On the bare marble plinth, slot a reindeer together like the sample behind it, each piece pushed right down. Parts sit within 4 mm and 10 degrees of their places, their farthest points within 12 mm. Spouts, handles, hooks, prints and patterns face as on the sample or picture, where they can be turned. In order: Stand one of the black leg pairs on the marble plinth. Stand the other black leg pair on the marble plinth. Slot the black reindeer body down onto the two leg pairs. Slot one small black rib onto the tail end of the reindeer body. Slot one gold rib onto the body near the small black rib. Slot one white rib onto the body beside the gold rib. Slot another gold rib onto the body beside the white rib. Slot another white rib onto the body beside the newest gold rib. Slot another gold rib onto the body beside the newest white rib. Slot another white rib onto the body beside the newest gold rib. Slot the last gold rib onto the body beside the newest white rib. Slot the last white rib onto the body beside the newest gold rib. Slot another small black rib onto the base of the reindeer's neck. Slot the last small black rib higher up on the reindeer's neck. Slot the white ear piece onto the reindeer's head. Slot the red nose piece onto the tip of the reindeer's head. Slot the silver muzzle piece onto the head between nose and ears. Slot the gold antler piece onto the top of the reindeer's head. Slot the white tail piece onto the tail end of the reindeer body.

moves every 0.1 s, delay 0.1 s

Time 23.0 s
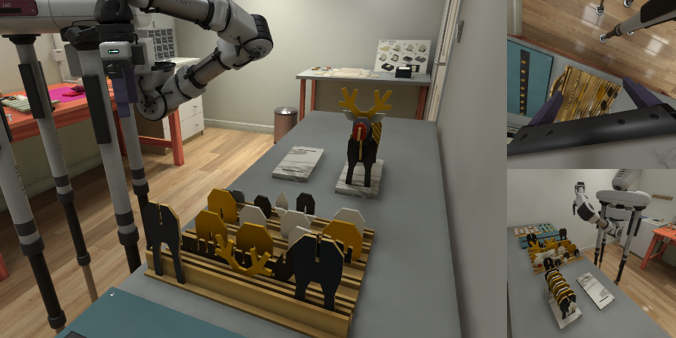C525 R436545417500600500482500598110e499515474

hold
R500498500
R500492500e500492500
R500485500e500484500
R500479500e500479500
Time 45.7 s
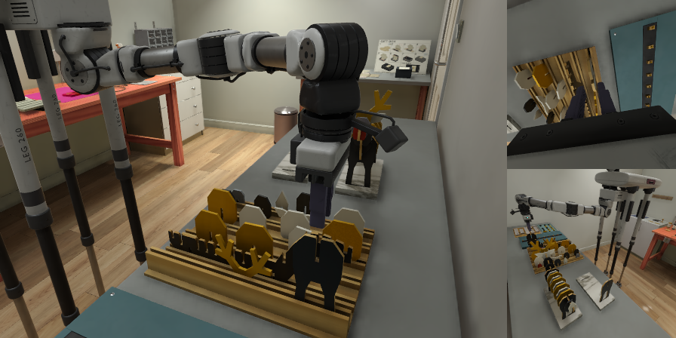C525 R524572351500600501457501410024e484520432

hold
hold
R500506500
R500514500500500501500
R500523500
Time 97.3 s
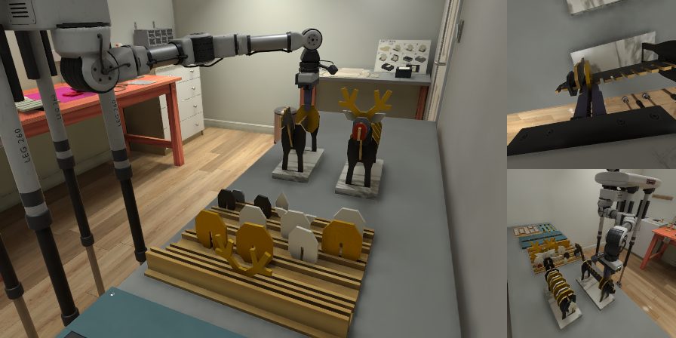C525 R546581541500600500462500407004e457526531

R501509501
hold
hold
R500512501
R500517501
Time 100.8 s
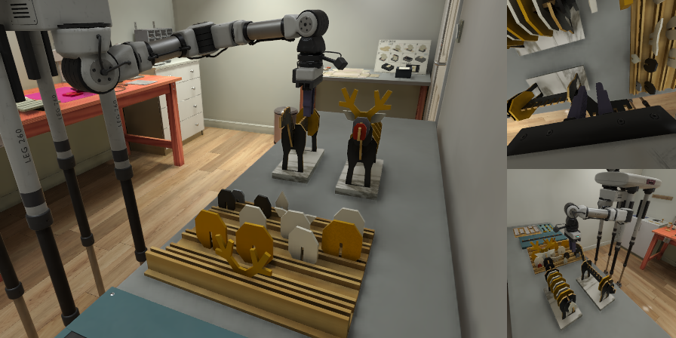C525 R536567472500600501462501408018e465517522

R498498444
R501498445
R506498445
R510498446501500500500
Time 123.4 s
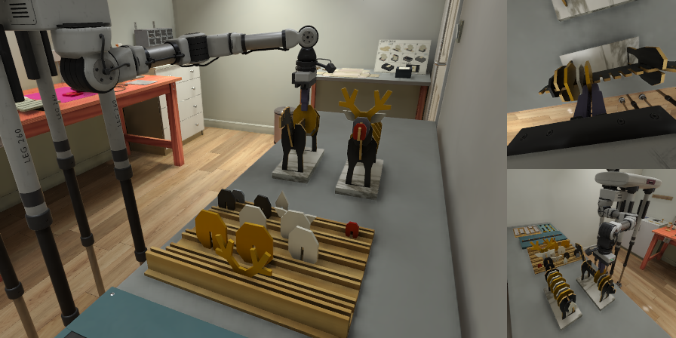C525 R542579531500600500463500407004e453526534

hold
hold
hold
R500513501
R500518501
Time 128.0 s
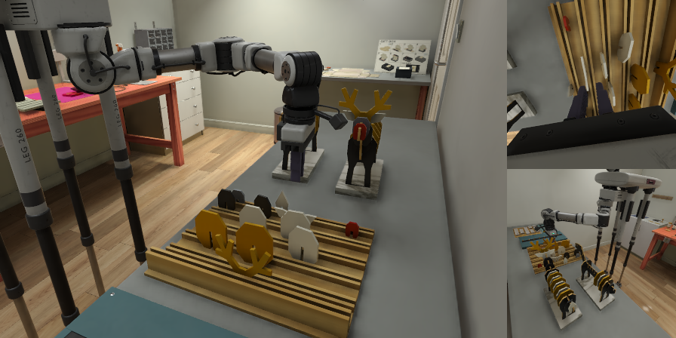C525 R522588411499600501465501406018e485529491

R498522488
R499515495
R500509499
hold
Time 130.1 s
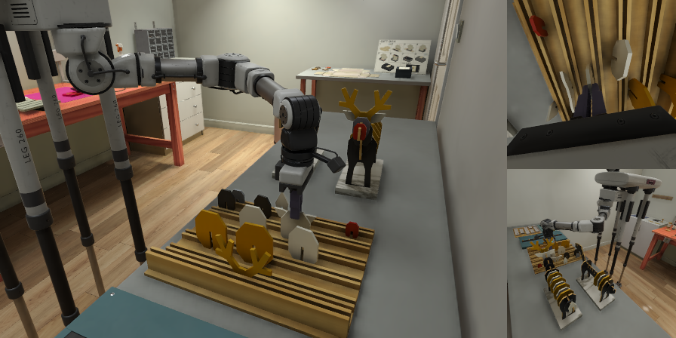C525 R521605407500600500465499406004e485537489

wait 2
R500490500
R500478501
R502465504
R504458510
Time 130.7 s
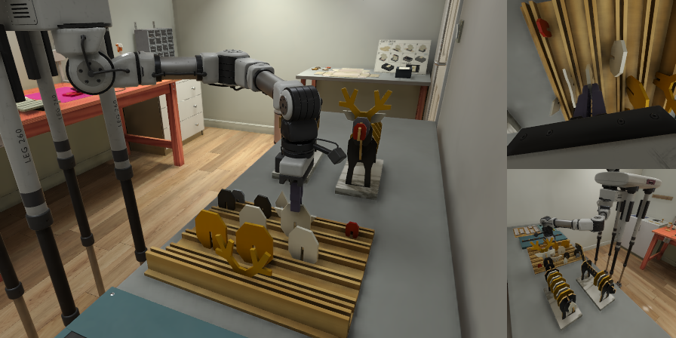C525 R522596407500600500465500406004e485533490

R508457520
R511460531
R515468540
R518476545500501500500
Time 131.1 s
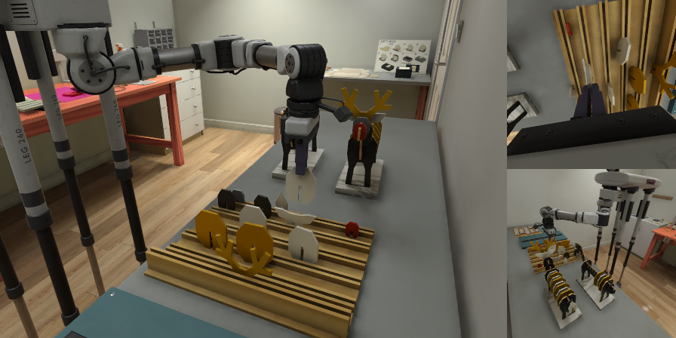C525 R526579420500600499465499406004e482524498

R519482549
R520486550
R519488550
R519488550e488500520
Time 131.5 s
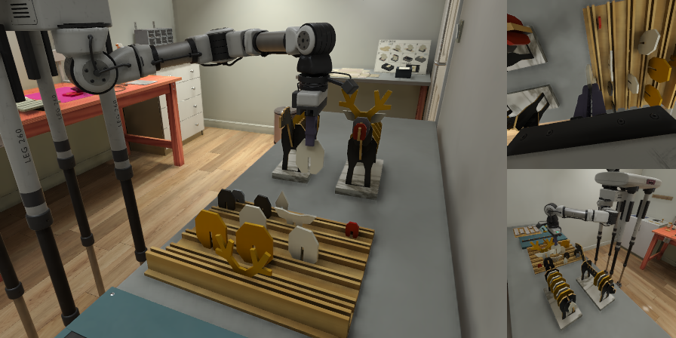C525 R535572441500600499464499407004e475521509

R520488550e489499517
R519489550
R519488550
R518487550
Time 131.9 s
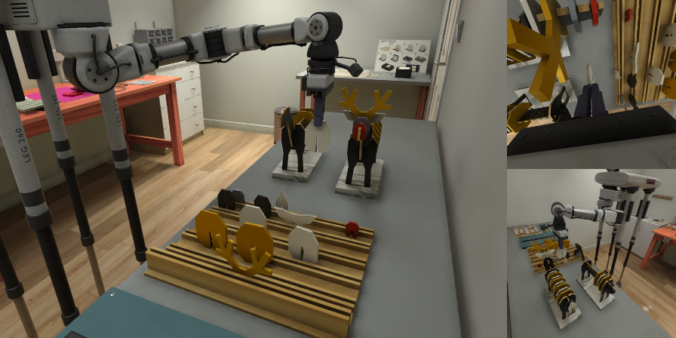C525 R543567464500600499464499407004e471520516

R516488551
R512488552
R508488553
R503488554
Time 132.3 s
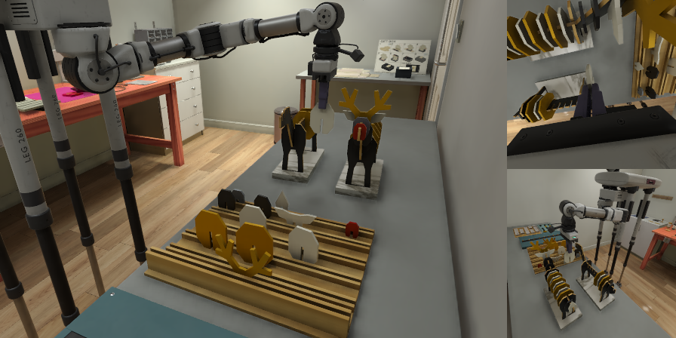C525 R548561486500600499464499407004e466517521

R497488554
R493488553500501500500
R489489551
R486491549
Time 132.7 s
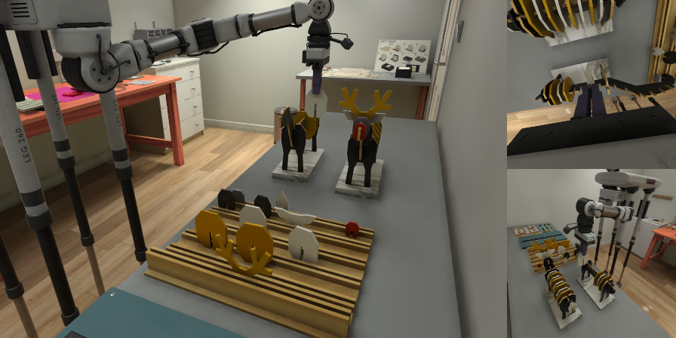C525 R545556510500600499463499407004e459515528

R487498544
R489506536
R494513522
R497515510
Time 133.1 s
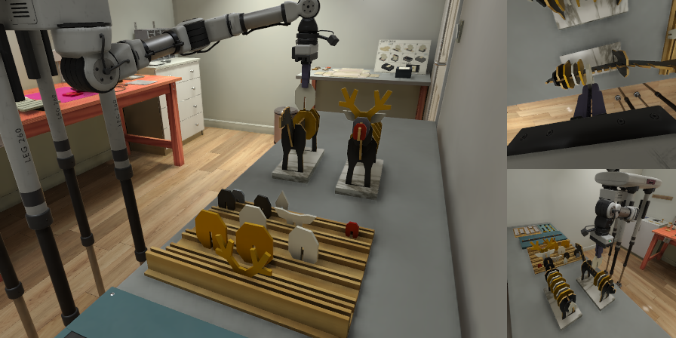C525 R541558525500600499463499407004e453516533

R499513502
R500509500
R500506500
R500505500
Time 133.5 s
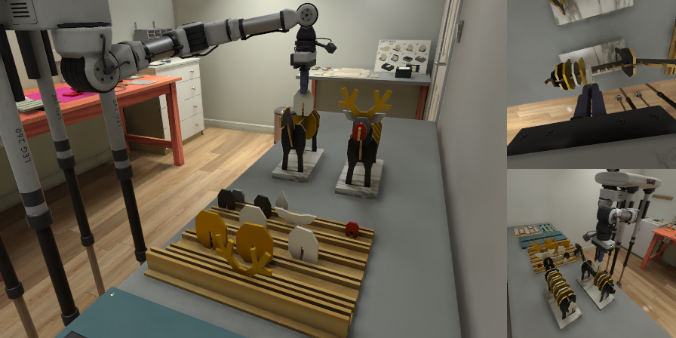C525 R540562526500600499463499407004e452518534

R500503500
hold
hold
R500502500501500499500
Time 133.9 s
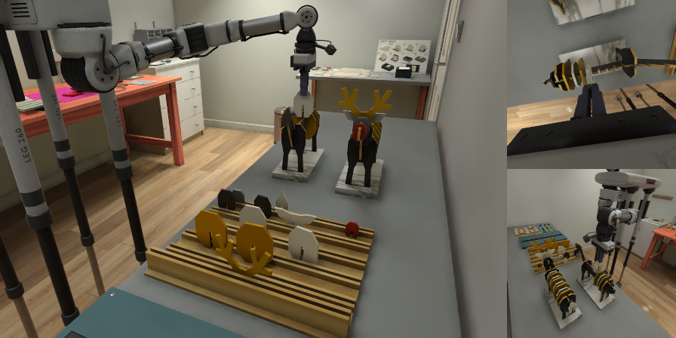C525 R540563526500600499463499407004e452519534

R500504500501501499500
R500507500
R501509500
R501513500
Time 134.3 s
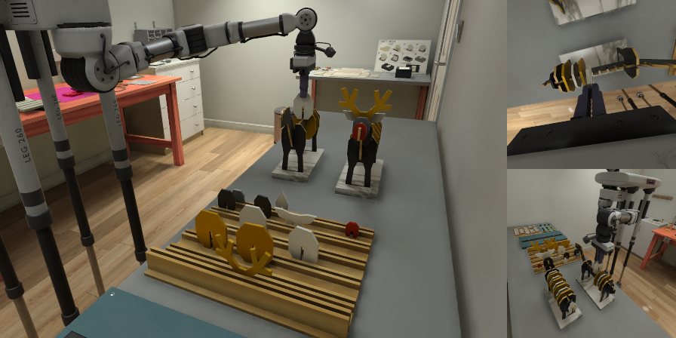C525 R540566526500600500462500407004e451520535

R500518500
R501525500
R501527501
R501527501
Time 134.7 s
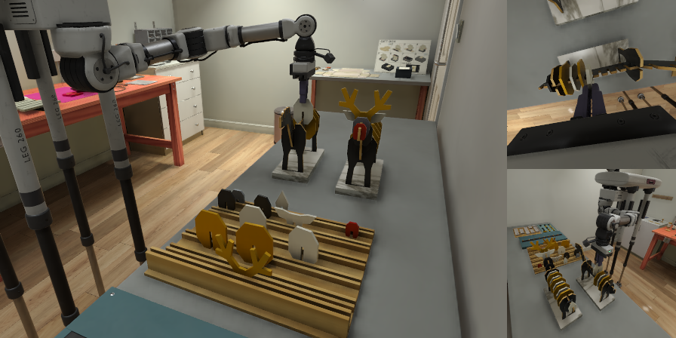C525 R540571526501600500462500407004e451523535

R501527500
R500527500
R500526500
R500520501
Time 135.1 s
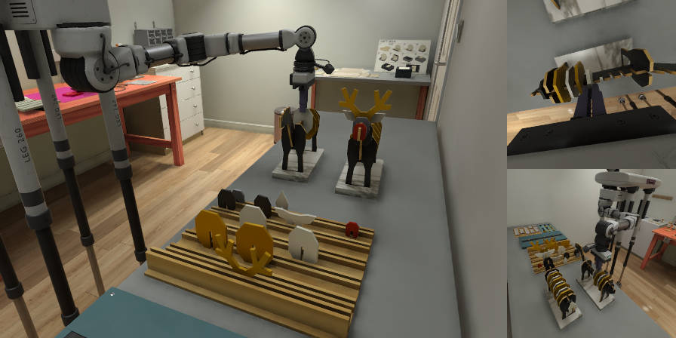C525 R540579526501600500462500407004e451526536

hold
hold
hold
R501513500
R501518500
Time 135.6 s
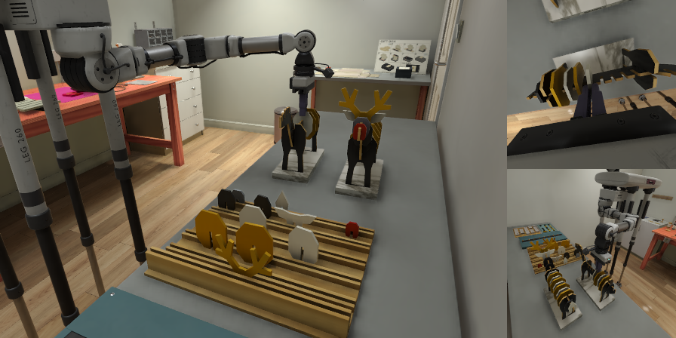C525 R540581526501600500462500407004e451527536

R500518500
R500514501
hold
hold
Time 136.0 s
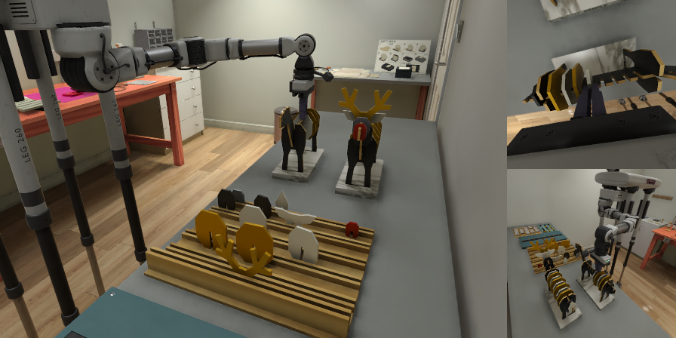C525 R540583526501600500462500407004e451528536

R501507500e502506501
R500504500
hold
hold
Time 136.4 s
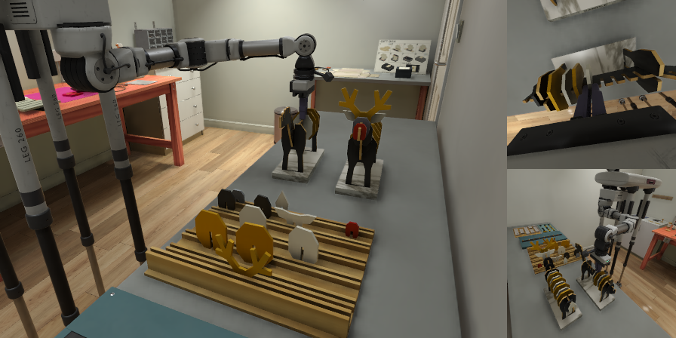C525 R540583526501600500462500407004e451529536

R500504501500500500510
R500504501500500501509
hold
R500504500
hold
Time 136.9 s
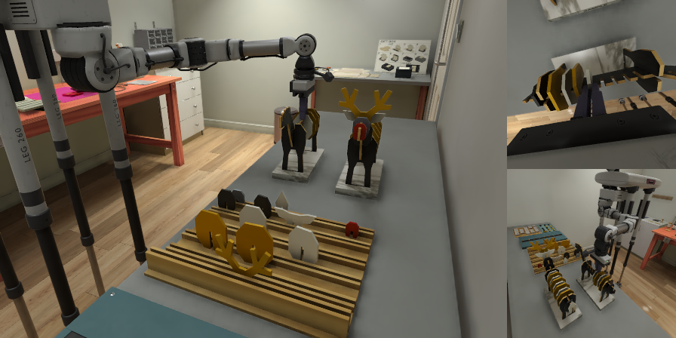C525 R540584526500600500462500407014e451529536

hold
R500494500
R500481500
R499466496
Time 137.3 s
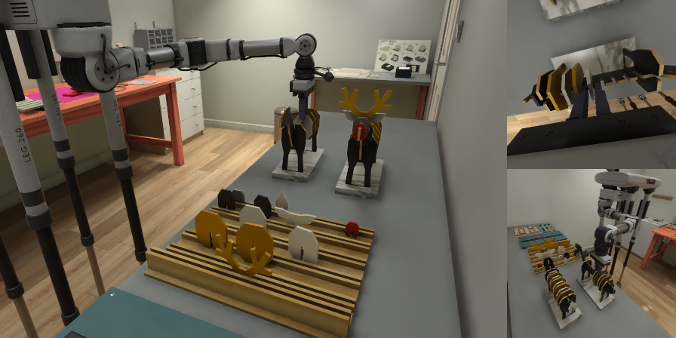C525 R540580526500600500462500407013e451527536

R496457488
R492458477
R489464465
R486473457500500500505
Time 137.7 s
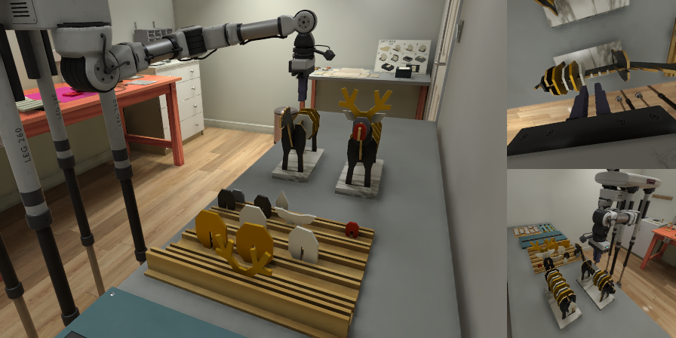C525 R537563516500600500462500407013e451519535

R484479453
R484485451e501486496
R484489449e501480494
R483495448
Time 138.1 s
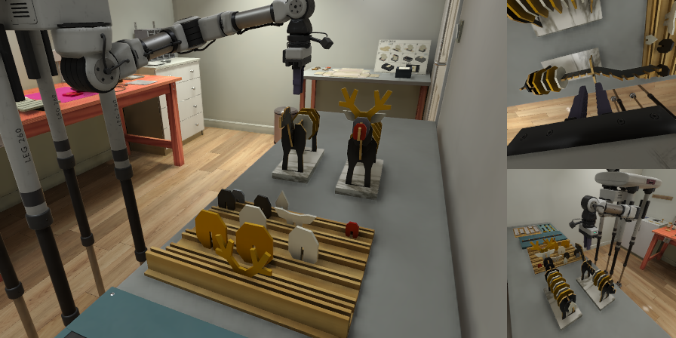C525 R530556495500600500462501407018e451512534

R483499448
R484504448
R484508448
R484511449
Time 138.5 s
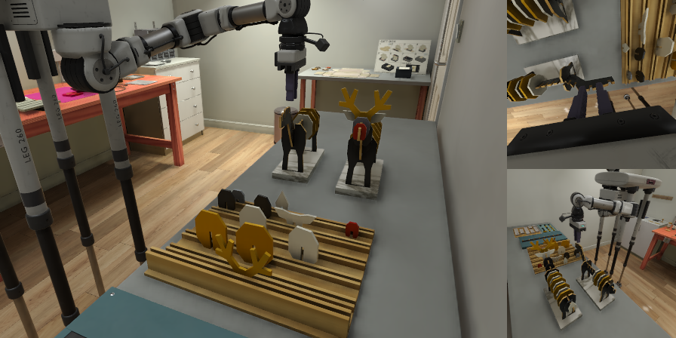C525 R523557472500600500462501407018e455509529

R484515450
R484517451
R485518451
R485518451500499501500
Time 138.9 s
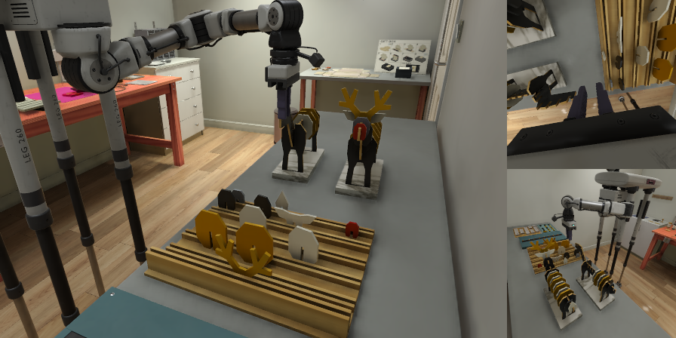C525 R517564450500600501462501407018e463510522

R485519450
R484518450499500500500
R484518451
R485517451
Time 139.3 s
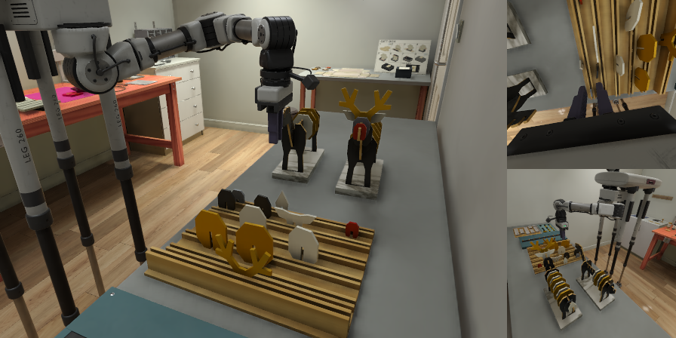C525 R510572428500600500463500407018e473512510

R485518451e522510465
R485518451
R485518451
R485519453
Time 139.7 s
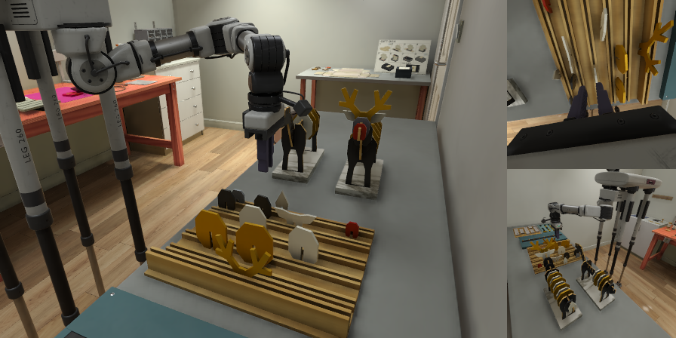C525 R503580407500600500463500407018e482516494

R486522457
R489523465
R493524476
R496521487
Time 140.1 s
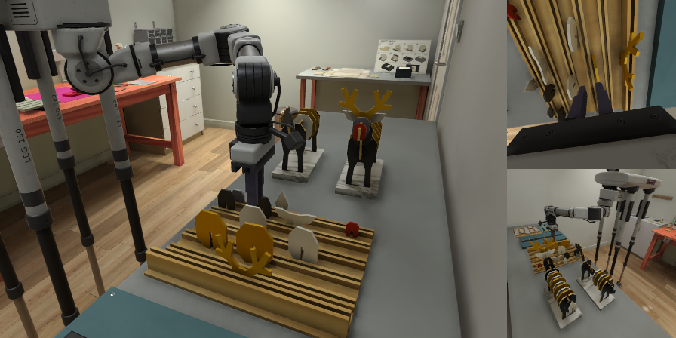C525 R499590391500600500463500407018e487520480

R498515495
R500509499
hold
hold
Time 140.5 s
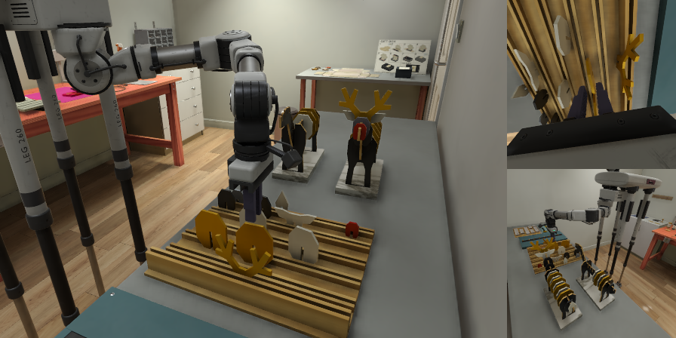C525 R498594390500600500463500407018e488523478

hold
R500505501500499500500
R501511501
R501517500
R500519500
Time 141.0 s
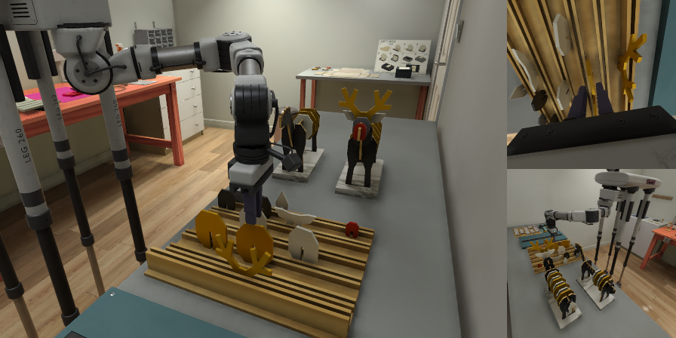C525 R499597390500600500464500407018e488525478

R500516500
R500510500
hold
R499501500
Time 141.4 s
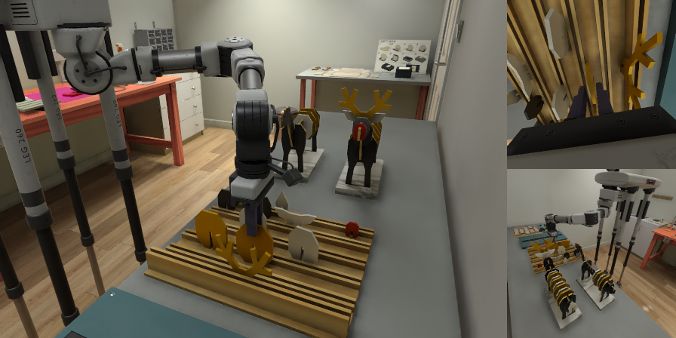C525 R499603390500600500464500407018e488527478

R500500500500500501482
hold
R500500500500500500500
hold
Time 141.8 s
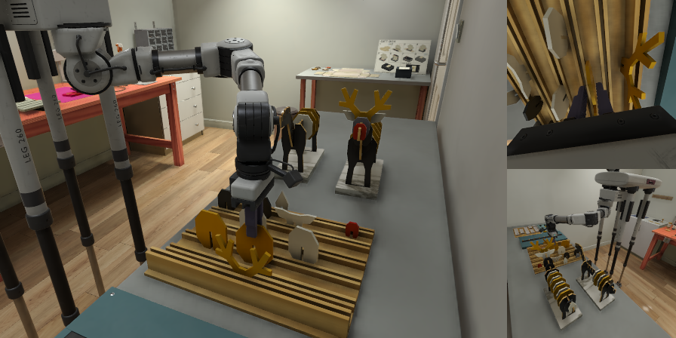C525 R499603390499600500464500407010e488527478

hold
hold
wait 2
R500490500
R500478501
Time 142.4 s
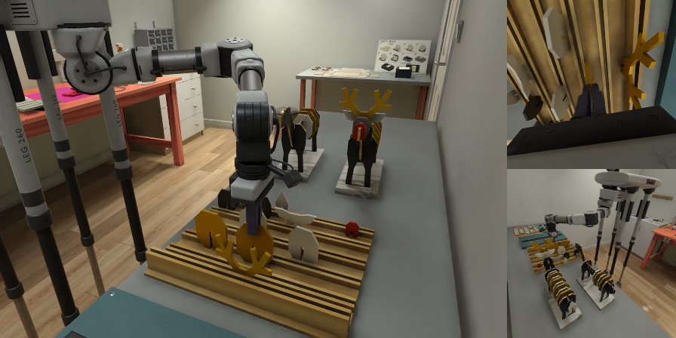C525 R498603390499600500464500407004e488526478

R502465506
R504458513
R507457523
R510460533e489483531
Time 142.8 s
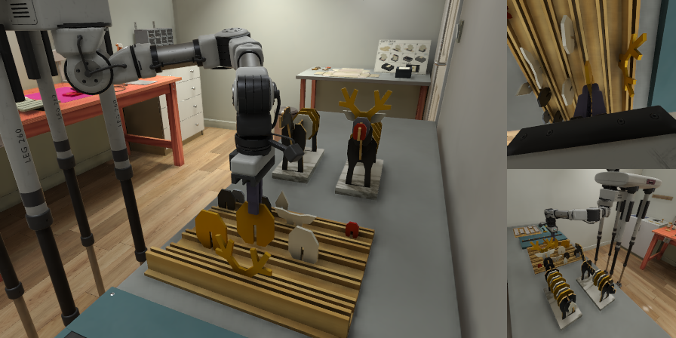C525 R500587394499600500464500407004e486517484

R513465540
R514469543
R514471545
R514472546
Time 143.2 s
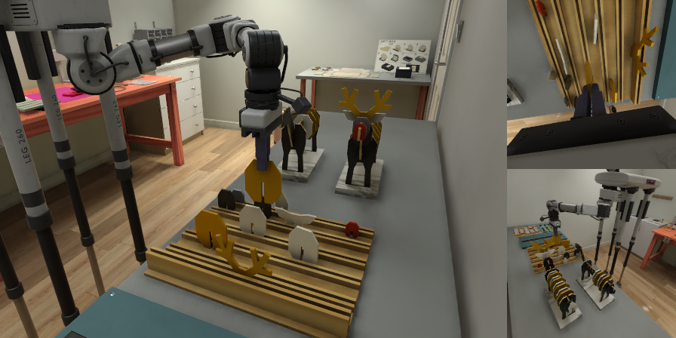C525 R505572412499600500464499407004e479511500

R515472546
R515472545
R514472545
R514472546
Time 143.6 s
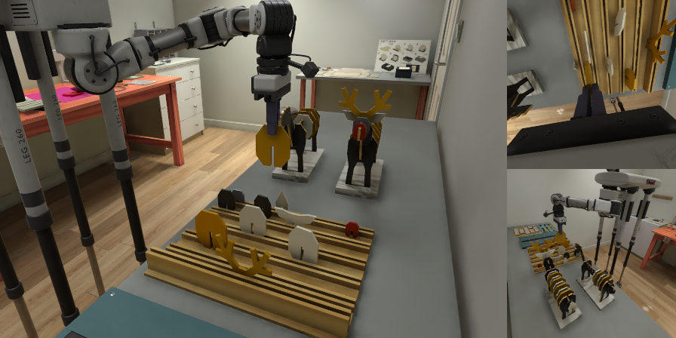C525 R511560432499600500464499407004e469507513

R515472546500501500500
R515472545
R514473545
R514473546
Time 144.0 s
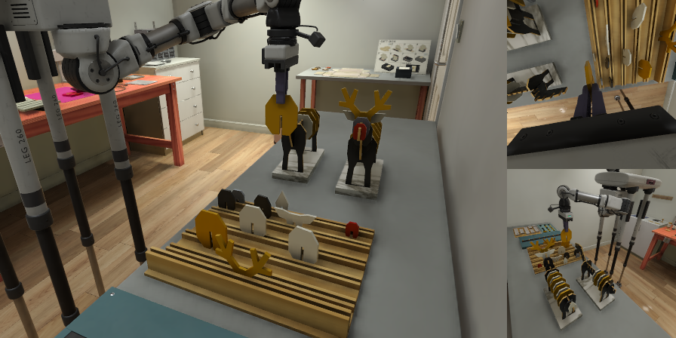C525 R517547452499600499463499407004e461503522

R515474547
R516477548
R516484549
R516491551
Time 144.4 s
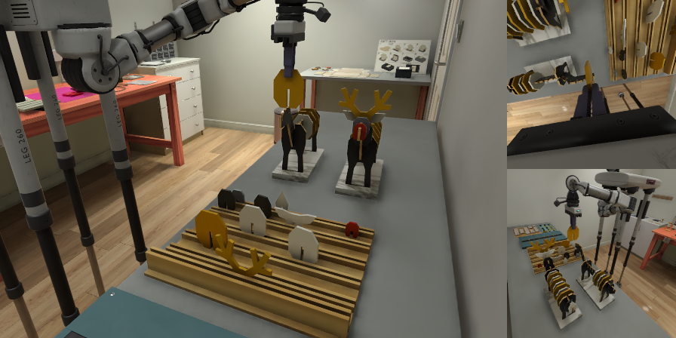C525 R524537473499600499463499407004e455501526

R517500552
R517508552
R516516550e492507509
R515522548e493504507
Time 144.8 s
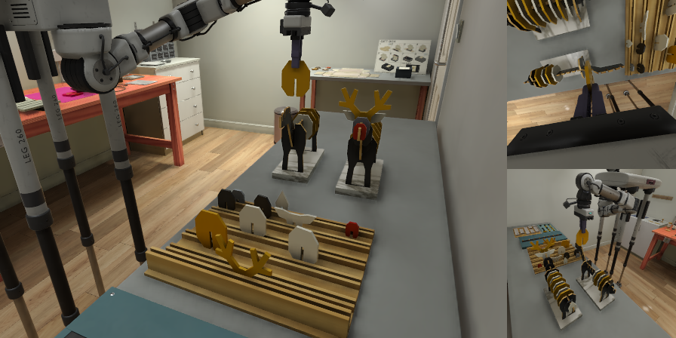C525 R531538495499600499463499407004e451504530

R515526546e496507506
R514528543e498514506
R511529535
R508528526
